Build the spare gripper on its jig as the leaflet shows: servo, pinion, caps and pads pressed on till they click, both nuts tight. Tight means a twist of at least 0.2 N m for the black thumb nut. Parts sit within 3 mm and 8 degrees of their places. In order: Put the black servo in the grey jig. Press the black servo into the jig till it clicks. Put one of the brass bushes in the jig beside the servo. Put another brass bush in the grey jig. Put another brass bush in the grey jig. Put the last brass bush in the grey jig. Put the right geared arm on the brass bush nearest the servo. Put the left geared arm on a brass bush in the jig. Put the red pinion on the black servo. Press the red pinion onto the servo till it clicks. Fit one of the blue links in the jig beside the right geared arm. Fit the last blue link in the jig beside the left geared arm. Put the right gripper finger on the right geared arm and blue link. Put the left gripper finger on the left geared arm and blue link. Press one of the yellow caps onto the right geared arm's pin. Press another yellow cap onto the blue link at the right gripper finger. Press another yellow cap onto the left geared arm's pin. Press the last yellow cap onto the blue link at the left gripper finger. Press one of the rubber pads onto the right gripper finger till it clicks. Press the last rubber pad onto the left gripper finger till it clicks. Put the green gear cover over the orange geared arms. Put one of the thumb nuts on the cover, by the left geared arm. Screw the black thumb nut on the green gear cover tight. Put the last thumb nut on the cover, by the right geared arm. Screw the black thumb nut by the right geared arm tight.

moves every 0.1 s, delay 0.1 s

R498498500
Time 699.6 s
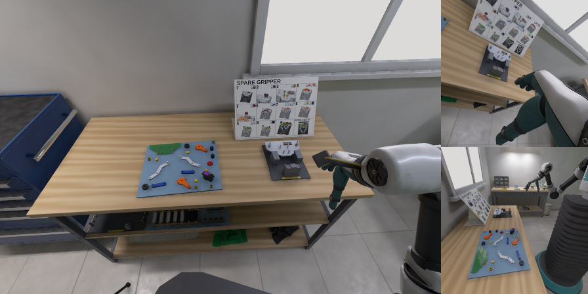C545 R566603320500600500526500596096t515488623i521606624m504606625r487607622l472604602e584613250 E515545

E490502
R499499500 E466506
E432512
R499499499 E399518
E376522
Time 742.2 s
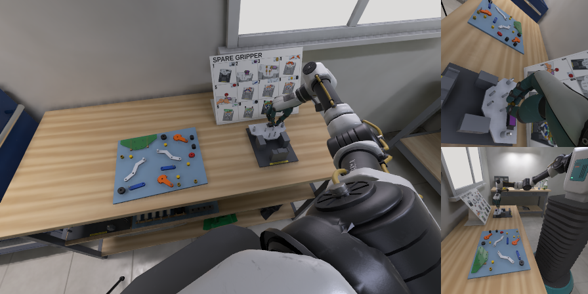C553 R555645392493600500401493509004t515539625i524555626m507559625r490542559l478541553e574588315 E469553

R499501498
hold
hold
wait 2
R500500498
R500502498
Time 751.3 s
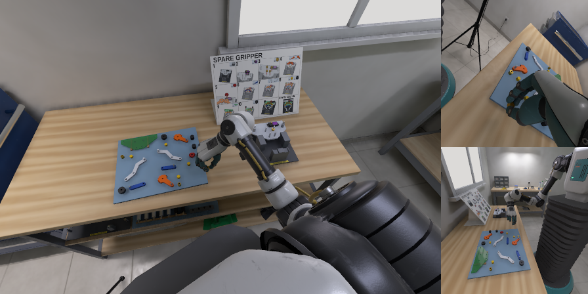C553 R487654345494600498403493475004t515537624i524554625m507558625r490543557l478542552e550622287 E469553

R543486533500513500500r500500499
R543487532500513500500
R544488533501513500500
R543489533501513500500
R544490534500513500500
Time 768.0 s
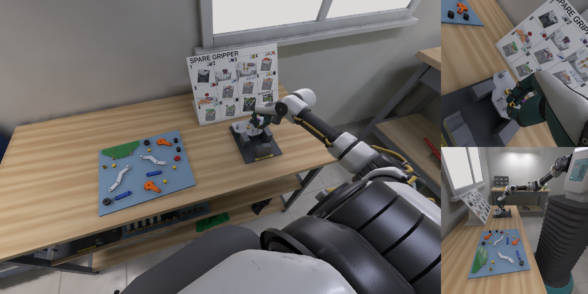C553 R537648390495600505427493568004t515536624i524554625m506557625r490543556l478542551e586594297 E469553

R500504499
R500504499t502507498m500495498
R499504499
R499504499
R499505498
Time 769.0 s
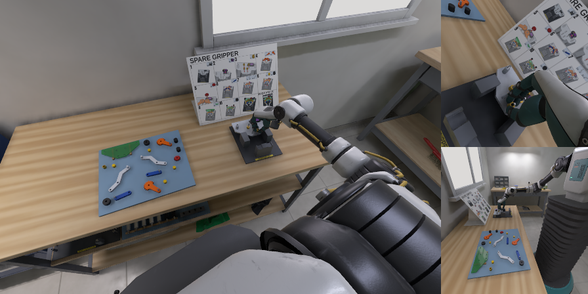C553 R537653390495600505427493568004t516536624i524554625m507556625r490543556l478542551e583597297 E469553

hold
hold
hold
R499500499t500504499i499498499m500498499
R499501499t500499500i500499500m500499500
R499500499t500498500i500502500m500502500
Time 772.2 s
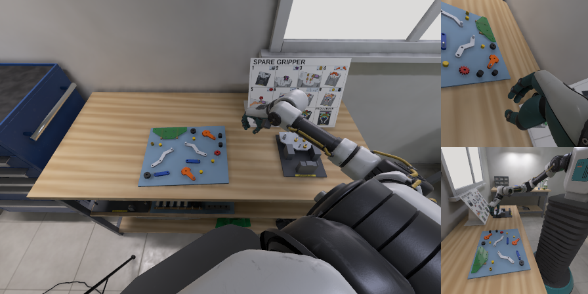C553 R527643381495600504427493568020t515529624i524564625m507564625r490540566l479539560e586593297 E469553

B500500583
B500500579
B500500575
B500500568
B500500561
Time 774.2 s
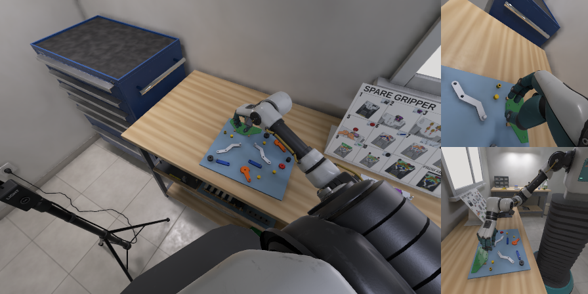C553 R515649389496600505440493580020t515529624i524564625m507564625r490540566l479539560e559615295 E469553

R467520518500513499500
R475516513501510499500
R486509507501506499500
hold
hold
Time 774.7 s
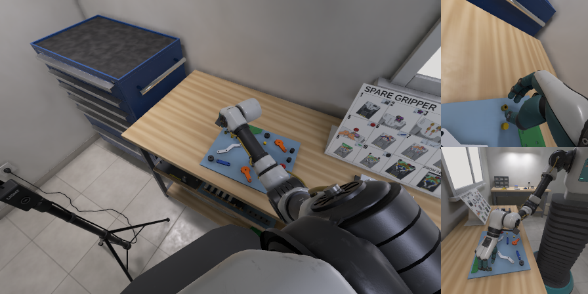C553 R503657396497600505454494589020t515529624i524564625m507564625r490540566l479539560e541619297 E469553

hold
hold
R499504498501500500500
R499510498501500501500
R500513498
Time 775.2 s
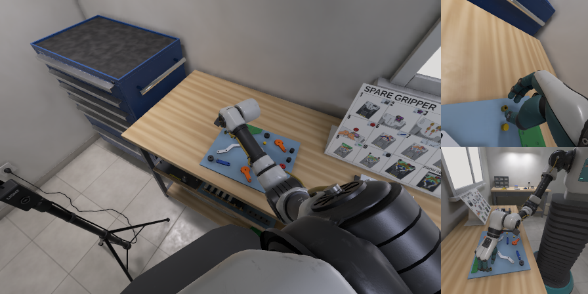C553 R502658396497600506455493589020t515529624i524564625m507564625r490540566l479539560e540619296 E469553

R500509499
R500506499
R499503499t500504500i500496500m500495500
R499502499
Rt500504500i500496500m500494500
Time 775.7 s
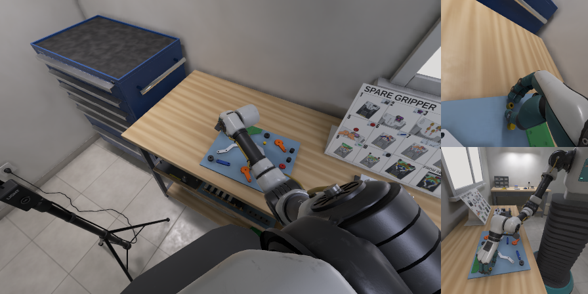C553 R502663396496600506455493589018t515530624i524564625m507563626r490540566l479539560e539620295 E469553

R500499499t500504500i500496500m500494500
Rt500504500i500496500m500494500
Rt500499500i500496500m500499499
Ri500495500
Ri500495500
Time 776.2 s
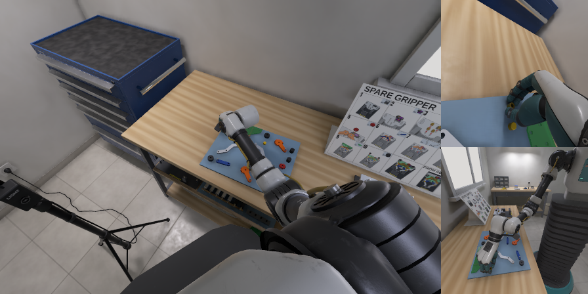C553 R502664396496600507455492589008t516533625i524556625m507557626r490540566l479539560e539620295 E469553

R500498499i500495500
R500495499t500504499i499500499m499498499
R500490499t500508498i499499499m499496499r500500498l500500498
R500486499t500506499i499501499m500498499r500500497
R500483497i500499499m500497499r500500497l501500497
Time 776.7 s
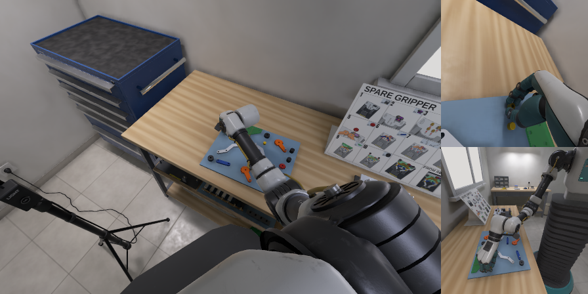C553 R503662396496600506455493589005t516535624i523553625m506556625r490540565l478539559e540620296 E469553

R501480489i500498499r500500497
R503479481t499504499m500496499r500500497l501501498
R505481474t499505499r500500497l500500498
R506485473t499506498m500495498l500500498
R503491481t500507498r500501498l500500498
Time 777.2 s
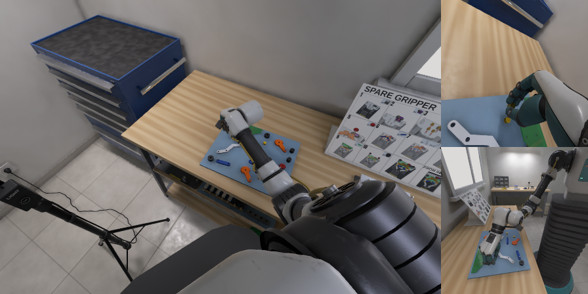C553 R504653388496600507455492589004t515535624i523552624m507556626r490540560l479540555e547621290 E469553

Rr500501498l500501498
R499498499t500507498i499498500m499494497r500501498l500501498
Rr499501498l500501498
hold
B500500498
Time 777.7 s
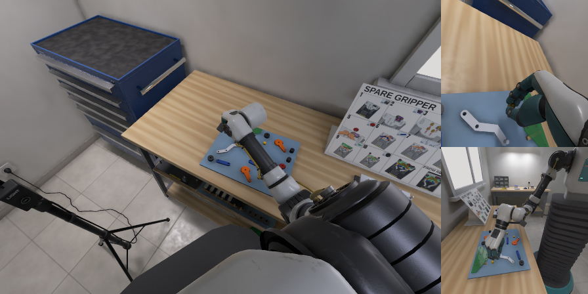C553 R505652385496600507455492589004t516535624i523552625m506556625r490541557l478541552e548621289 E469553

Rr500501499l500501499 B500500490
B500500479
B500500467
B500500456
B500500446
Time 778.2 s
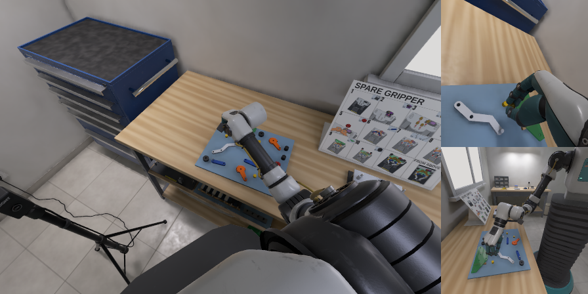C553 R505652385496600506455493589004t516535624i523552625m506556625r490542556l478542551e550621288 E469553

B500500438
B500500431
B500500424
B500500419
Rt499507498r500501499 B500500416
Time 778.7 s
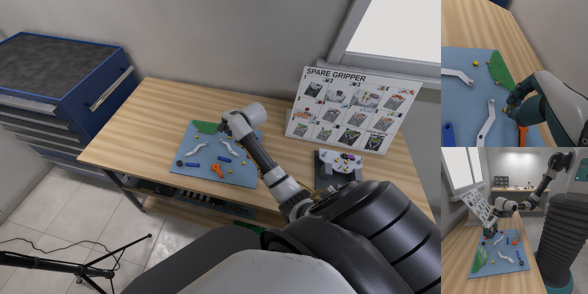C553 R505652385496600506455493589004t516535624i523552625m506556625r490542556l478542551e550621287 E469553

B500500416
B500500416
B500500420
B500500423
B500500429
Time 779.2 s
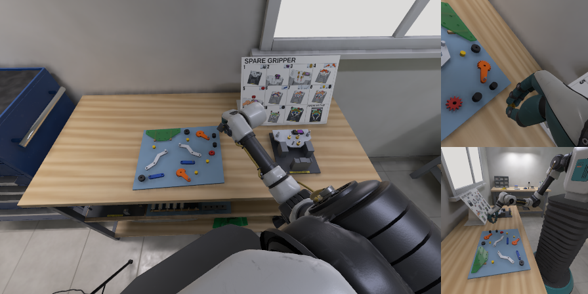C553 R505652385496600507455492589004t515535624i523552625m506556625r490543556l478542551e548621289 E469553

B500500437
B500500445
B500500456
Rt498507498i500499500m500494497 B500500465
B500500478
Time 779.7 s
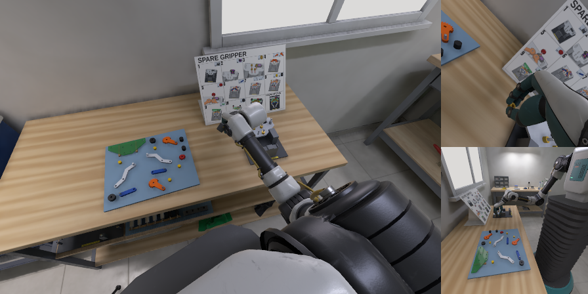C553 R505652385496600507455492589004t515535624i523552625m506556625r490543556l478542551e549621288 E469553

B500500489
hold
hold
hold
hold
R506489500500499500500
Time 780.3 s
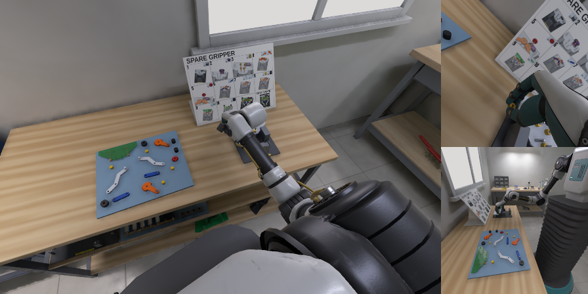C553 R505652385496600507455492589004t515535624i523552625m506556625r490543556l478542551e548621289 E469553

R513480501500498500500
R524475503500497499500
R531477503500496499500
R539486504500495499500
R541497505500495500500
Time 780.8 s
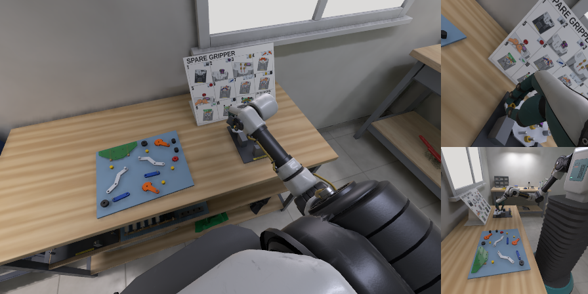C553 R515643387497600507451493587004t515535624i523552625m506556625r490543556l478542551e567612293 E469553

R535506504500496500500
R524509503500497500500
R512507501
hold
hold
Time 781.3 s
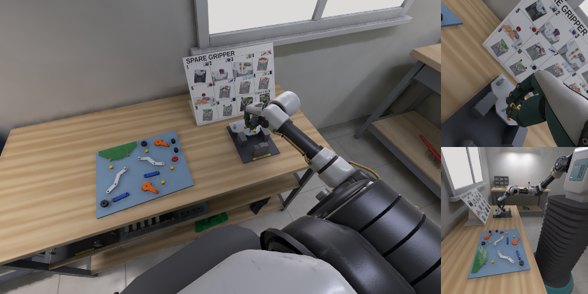C553 R528646388497600506446493584004t515535624i523552625m506556625r490543556l478542551e578604293 E469553

hold
R499499500
R499501500t500508498i500500499m499493497
R498502500500499500500
R498503499
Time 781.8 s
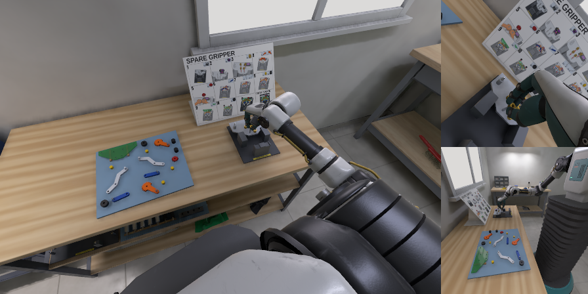C553 R528647389497600506446493584004t515535624i523552624m506556625r490543556l478542551e578605293 E469553

R499504499
R499505499
R499504499
R499504499
R500504499t499504498m500495497r500500501
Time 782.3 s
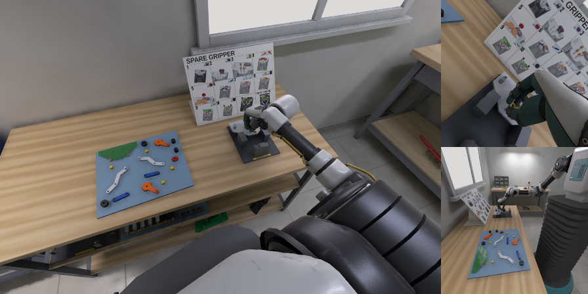C553 R528649389497600506445493583004t515535624i523552624m505556625r490543556l478542551e576606293 E469553

R499504499l501499501
R499504499r500499502l501499502
R499505499i500500501m500495498
R499505499t499504499m501497499r500499502l500499502
R499504499
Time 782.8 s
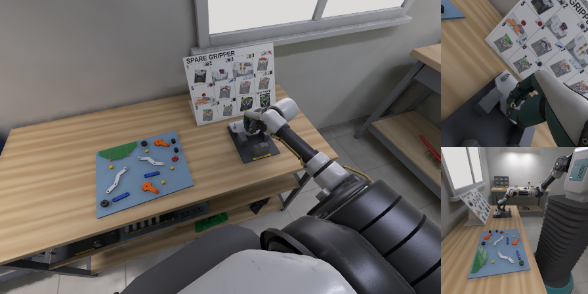C553 R528653389497600506445493583004t515535624i523552625m506556625r490542558l479541553e575607292 E469553

R499503499r500500502
R499501499l501500501
hold
Rt499506499i500499499m499496498
Rm499495498r500500499l500500499
Rt500505499m500496499
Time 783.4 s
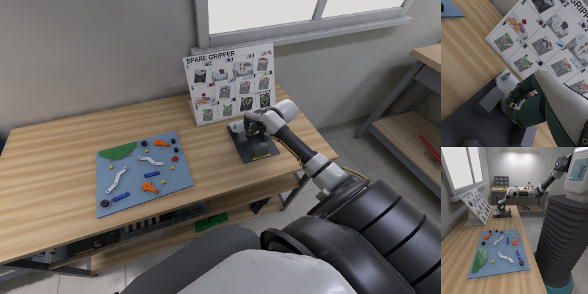C553 R528653389497600507445493583004t515534624i523552625m506556625r490542560l479540554e574608292 E469553

R500501499t500501499m500499499l500500499
R500502500t500499500i500502501m501501500r500500501l500500501
R500501500t500496500i500504501m500504500r500500501
R500498500i500505501m500505500
R500489499i500503500
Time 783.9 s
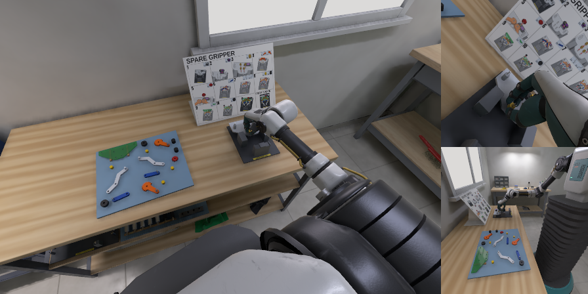C553 R528654389497600507445492583007t515533624i523554625m506556625r490542560l478540554e574608292 E469553

R499478500t500501500
R499471500i500502500m501503501
R499471499i500505500m500502500r500500502l500500502
R500480498m500501500r500498503
Rr500498503
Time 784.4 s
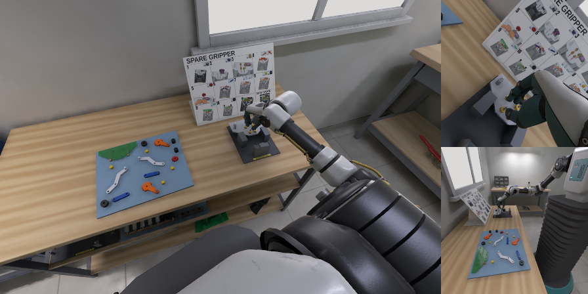C553 R528643389497600506445493583013t515532624i523560625m507562625r490542561l478540556e580602294 E469553

Rr500499503l500500502
R499499500
Rr500500502
Rt500498501i501503501
Rt499489502i499513503m499494496
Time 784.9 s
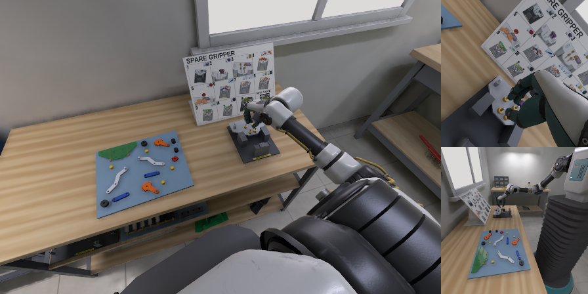C553 R529643389497600506445493583014t515532624i523561625m506562625r490540565l478540558e581601295 E469553

Rt500474502i497528502m499482476
Rt500465499i493536498m499481459l501499501
Rt501467497i495530496m501491460
Ri494517496m501499478
Ri497506498m501500492l500499501
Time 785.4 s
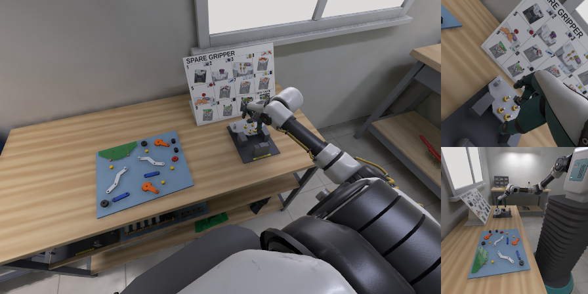C553 R529643389497600506445493583059t515497625i518600626m506542585r490540566l479540559e581601295 E469553

Rt500497499m500501496
hold
R495499499t500515501i500489501m500501498
R488499498500498500500t500516500
R479500497500496500500t500514498i500487500
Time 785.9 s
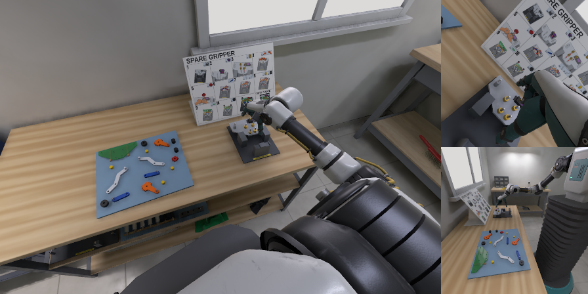C553 R528643389497600506445493583067t515491624i515602625m506544575r490540566l479539560e580602295 E469553

R472500497500494500500t500509492i500487489
R469501496500494500500t500512485i500486484
R468502496500494500500t500510486i501489485
R468502495500493500500t501511490i501490492
R468502496500493500500t502516496i502490498
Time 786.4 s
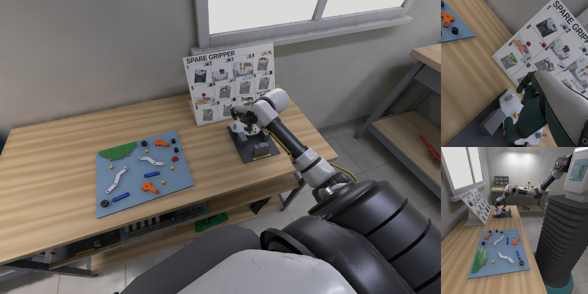C553 R514644387496600505437493577030t516516609i516577609m506544575r490540566l479539560e563613295 E469553

R468502496500494500500i502488499
R468502496500494500500t501508499i501490500
R467502495500493500500i500495500
R468503495499493500500t500501500i500497500
R468503495500494500500t499494500i500498499m500500499
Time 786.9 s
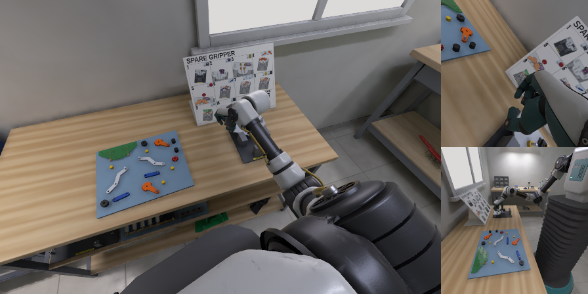C553 R499646386495600505429493570008t518530606i518563608m506544575r490540566l479539560e550618296 E469553

R469503496500494499500t500498499i501495498m500500497r500501498l500501498
R468503495500494499500t500501500i500499500m499500500r500500501l500501500
R468504495500493500500t500504500i500499500m499500500r499500500l501500500
R469504495500493500500t500503500i500502501m500500502r500500501l500500501
R470505495500494500500i500499500m501500501
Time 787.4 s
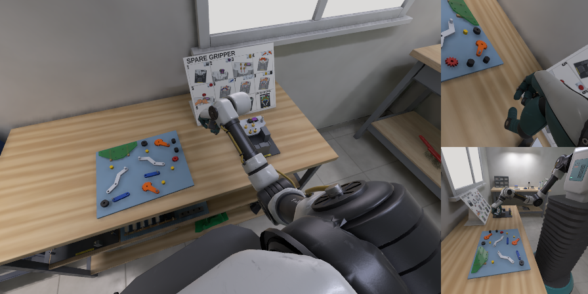C553 R483648384496600504422494562007t517530606i518561607m506543573r490540566l479539559e533620296 E469553

R469505495500494500500t500503499i500497499m501500498r500501498l500500498
R468505495500494500500t500501500i500501500m500500501r500500501l501500500
R469505496500494500500i500502501m500500501r500500501
R469505496500494500500l500500501
R470506495500493500500
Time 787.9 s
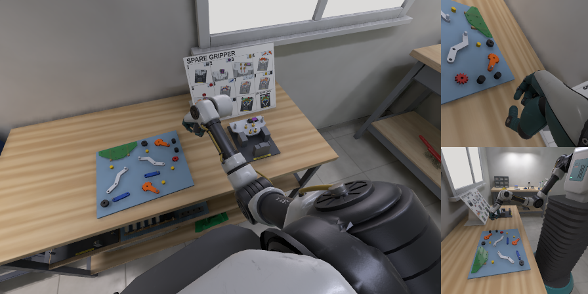C553 R468652382496600502415495553005t517532606i518561607m506543574r490540566l479539559e519619297 E469553

R469506495500493500500
R469506495500494500500
R469506495500494500500
R469507495501494500500
R469507496501494500500
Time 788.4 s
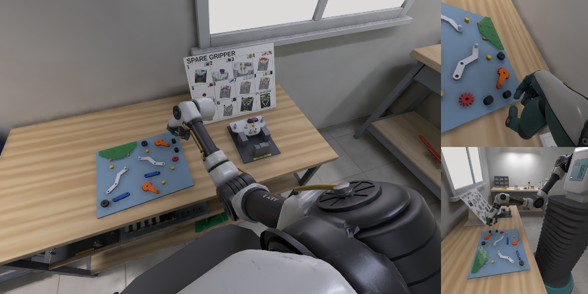C553 R451656380496600501409495542005t517532606i518562608m507543574r490540566l479539559e505614299 E469553

R472507495500494500500
R477504496500495500500
R485502497
R492500498
hold
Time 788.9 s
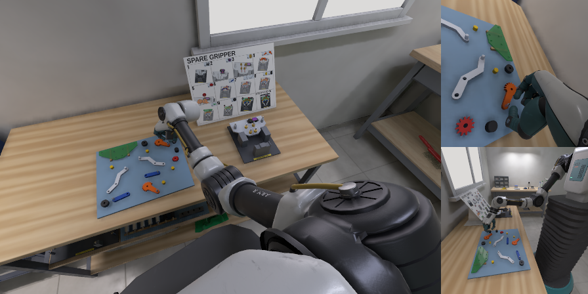C553 R440660379496600501406496535005t517532606i518562608m507543574r490540566l479539559e498609300 E469553

hold
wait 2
R501498499
hold
R501498499
hold
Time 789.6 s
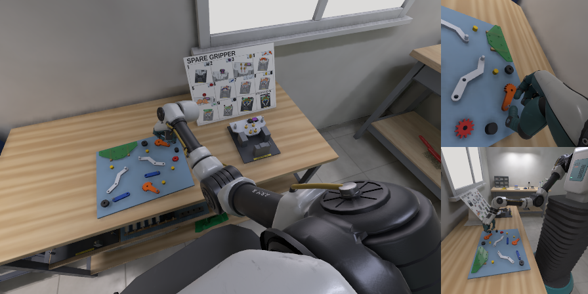C553 R440660379496600501406495535005t517532606i518562608m507543574r490540566l479539559e498609300 E469553

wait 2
R500505498500499500500
R500510498
R500512498
R499509498
R499506498
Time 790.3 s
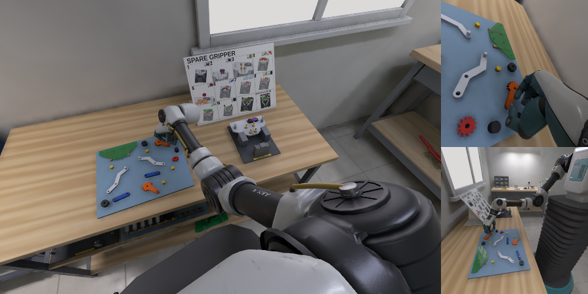C553 R440663379496600501406496534005t517532606i518562608m507543574r490540566l479539559e498609301 E469553

R499504498t500505501i500495500
R500502499
Rt500504500i500495500
Ri501495500
Ri501495500
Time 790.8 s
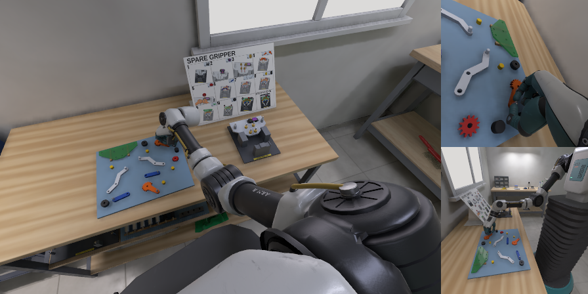C553 R440666379496600501406495534000t517537607i518557608m507543574r490540566l479539559e498609301 E469553

Rt500499500i500499500
Rt500500499i500498498m500500499r500500499
Rt501503497i501497497m500500497r500500497l500500497
Ri501496497l501500497
R500495498t501504498i501495498m500500497r500500497
